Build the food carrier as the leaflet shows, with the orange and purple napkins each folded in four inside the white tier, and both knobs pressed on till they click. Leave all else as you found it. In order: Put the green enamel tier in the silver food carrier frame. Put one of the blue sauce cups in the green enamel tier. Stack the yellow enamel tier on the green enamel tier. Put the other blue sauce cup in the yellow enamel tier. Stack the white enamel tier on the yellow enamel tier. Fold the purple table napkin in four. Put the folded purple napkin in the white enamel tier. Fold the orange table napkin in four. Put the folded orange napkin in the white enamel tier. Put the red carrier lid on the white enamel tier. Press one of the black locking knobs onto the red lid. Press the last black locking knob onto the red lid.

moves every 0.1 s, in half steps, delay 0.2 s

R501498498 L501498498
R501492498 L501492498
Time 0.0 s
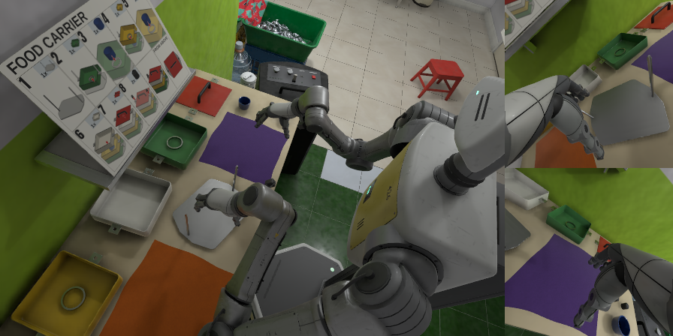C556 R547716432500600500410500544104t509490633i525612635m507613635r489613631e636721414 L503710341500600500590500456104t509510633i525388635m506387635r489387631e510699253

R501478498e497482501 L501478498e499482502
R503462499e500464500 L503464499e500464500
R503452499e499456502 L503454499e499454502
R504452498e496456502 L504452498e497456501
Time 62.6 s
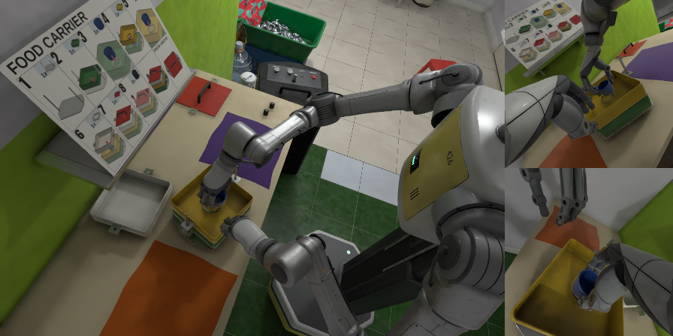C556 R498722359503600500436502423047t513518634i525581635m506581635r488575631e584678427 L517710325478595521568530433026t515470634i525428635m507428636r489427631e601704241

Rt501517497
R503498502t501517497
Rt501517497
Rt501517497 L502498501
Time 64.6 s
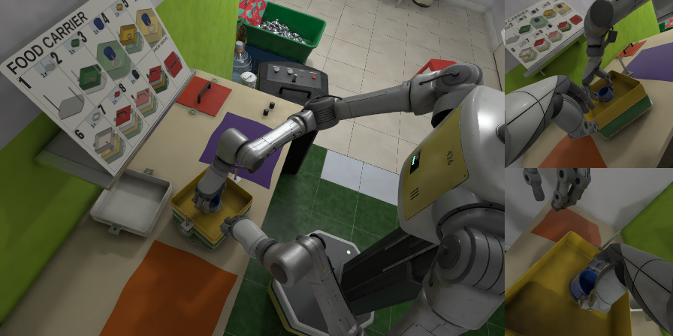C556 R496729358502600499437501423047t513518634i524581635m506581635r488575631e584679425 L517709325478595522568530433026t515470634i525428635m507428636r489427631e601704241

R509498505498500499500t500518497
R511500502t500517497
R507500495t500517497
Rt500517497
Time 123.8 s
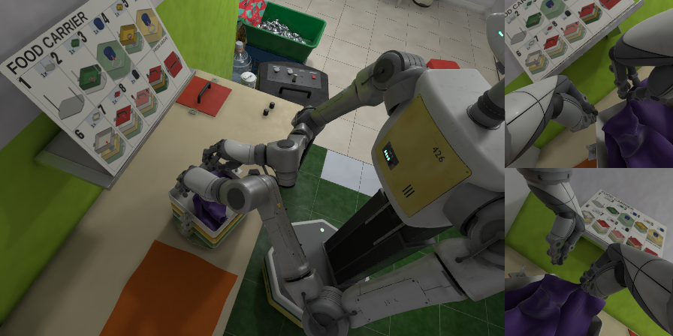C556 R493689369439580499421440511000t518544634i527556636m506563633r489554631e579704437 L482689349472595516584532457000t518456633i525447635m507440634r488445631e570686269

R495426476498470499500t502517493e447468516 L525430468511482513500
R496428475498470499500t502517493e446464517 L526432467510482515500
R496430475499470497500t502517493 L526434467510482515500i501498500
R496430475499468497500t502517494 L526434467510480515500
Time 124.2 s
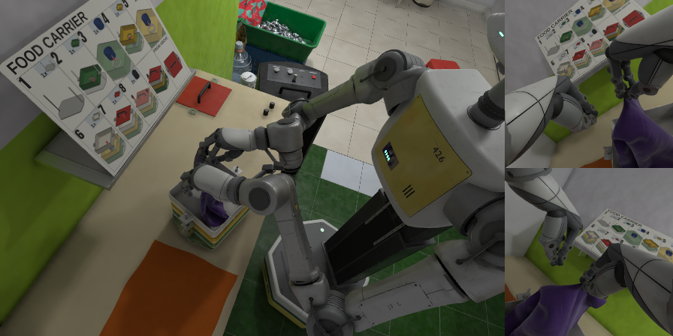C556 R492673364442580486420441494000t518545634i527556636m506563633r489554631e568698440 L487673342460590519585544471000t517457633i525447635m507439634r488445631e573688267

R495436476497472498500t502517494 L524440470508482514500
R495444481497476498500t502517494 L522446474509484512500
R497458485498480499500t502517493 L516460479507488508500
R502470489500486500500t502517493 L511472485503492506500
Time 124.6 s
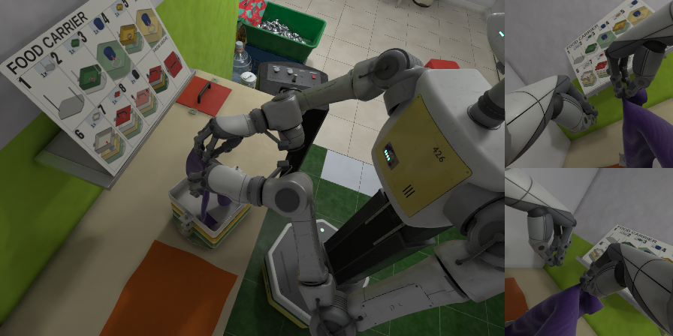C556 R490660358448581473421442478000t518545634i527556636m506563633r489554631e557689443 L491660335448583519583554487000t517457633i526447635m507439634r488445631e575690268

R501482494t502517493 L507482492t500499499
R502492497t502517493
Rt502517493
Rt502517493
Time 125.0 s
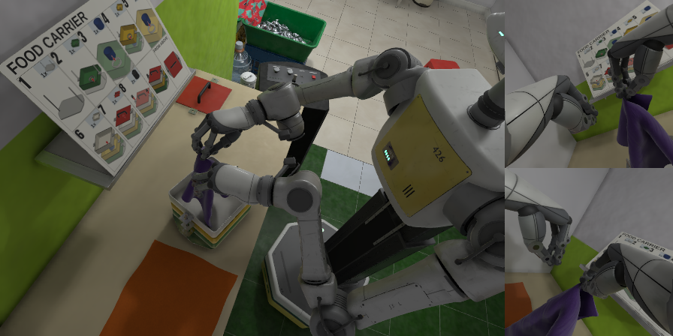C556 R490656357450581470423443473000t518545634i527556636m506563633r489554631e554686444 L492656333445582519582557491000t517457633i526447635m507439634r488445631e575691269

R503498499500498500500t502517493 Li501497500
Rt502517493
Rt502517493
R505492496499500502500t502517493 L504500486500498500500t500501500i501494501m500499500r500498500e502498485
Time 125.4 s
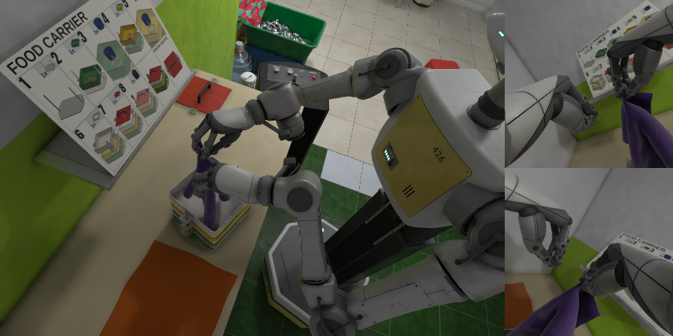C556 R490656357451581469423443472000t518545634i527556636m506563633r489554631e554685444 L492656333445582518582557490000t517457633i526447635m507439634r488445631e575690269

R508476486500502504500t502517493 L501504462498496499500t498510501i502485502m500491501r500488501
R514464476501502505500t502517493e468484475 L501508438498494496500t496522501i502474502m500482501r500481501
R518456469501500505500t502517493 L500510424496494495500t496525501i501473501m500481501r500479500
R519452467502500508500t502517493 L498512418495494493500t497517500i500480499m500486500
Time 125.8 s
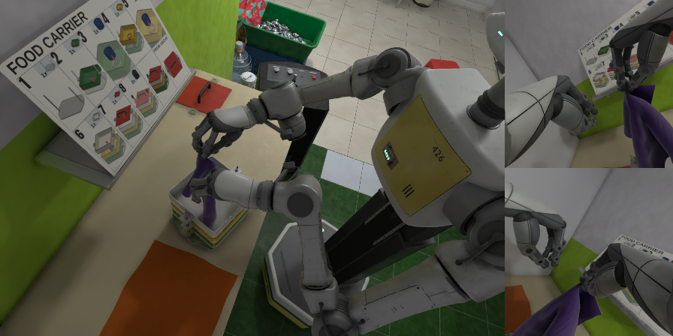C556 R491652354448580470424441473000t518545634i527556636m506563633r489554631e551684441 L492657326446583516583556492018t516467634i527435637m507430635r488434632e577690264

R521454464501502510500t502517493 L498512418495492493500i498491499r500489499
R524458458499502509500t502517493 L498512418494492494500i498497499
R527464449500500507500t502517493 L498512418494492494500t500499500i499500499
R532470440502500508500t502517493 L498512418495490493500t500499500i499501499e522486450
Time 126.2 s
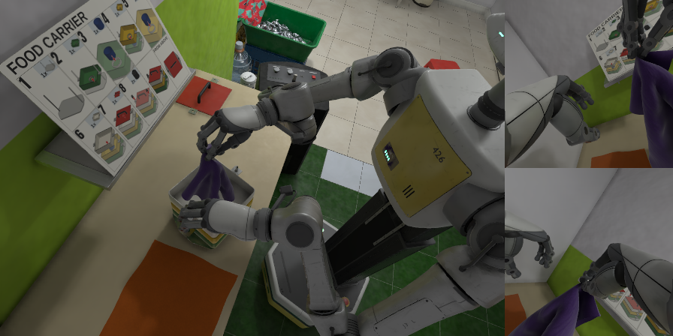C556 R496641345442576471428436473000t518545634i527556636m506563633r489554631e543681431 L491661305450586509586550495051t513484634i526415636m507417635r488417631e582689253

R537476431501502510500t502517493 L499512421495490493500
R538482430501502510500t502517493e478488425 L499512426494492494500
R535488435502500508500t502517493e483486433 L498508435494492494500t500499500
R529490445501500505500t502517493e489490443 L499506449496492495500
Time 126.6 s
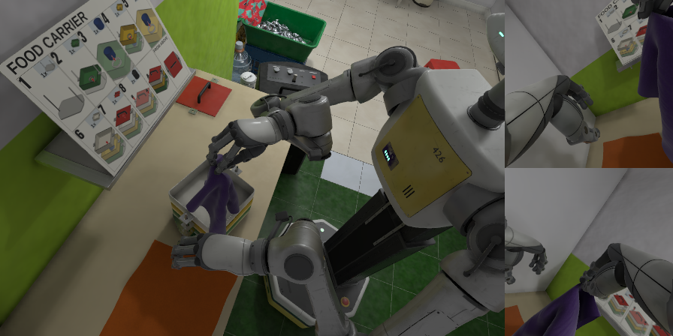C556 R502637332437573472432432473000t518545634i527556636m506563633r489554631e537678414 L491664290454589504589546498050t513483634i525416636m507417635r488416631e587687243

R521492464500500504500t502517493 L501504466498496496500
R513494482t502517493 L501502482497498498500
Rt502517493 L501498494498498499500
R503498502t502517493
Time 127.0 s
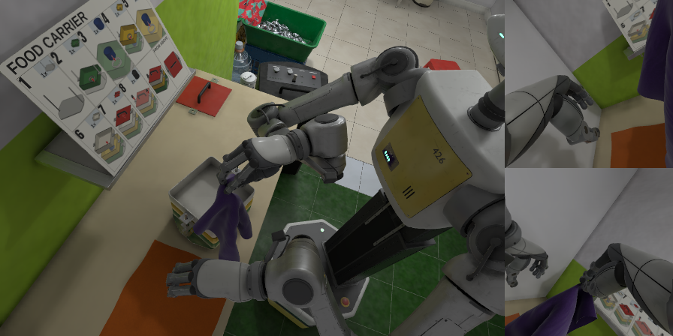C556 R506635322435571473435430473000t518545634i527556636m506563633r489554631e536676404 L490665281456590500590544500049t513482634i525416635m507417635r488416631e589685238

R502498504t502517493
Rt502517493
Rt502517493
Rt502517493 L502498504
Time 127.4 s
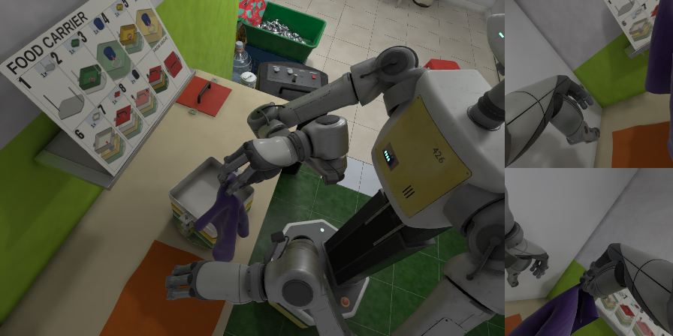C556 R506635322435571473434430473000t518545634i527556636m506563633r489554631e536676404 L490665280457590500590543501049t513482634i525416635m507417635r488416631e589685238

R502498504t502517493 L503498506
R501498505t502517493
Rt502517493
Rt502517493
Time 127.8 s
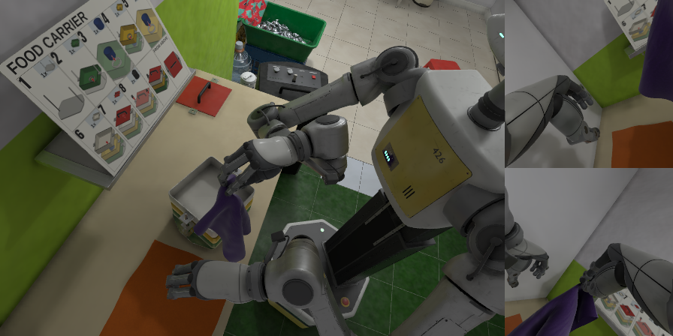C556 R506635322435571473434430473000t518545634i527556636m506563633r489554631e536676404 L490665281457590500590543501049t513482634i525416635m507417635r488416631e589685238

Rt502517493
Rt502517493
Rt502517493
Rt502517493 B500499499
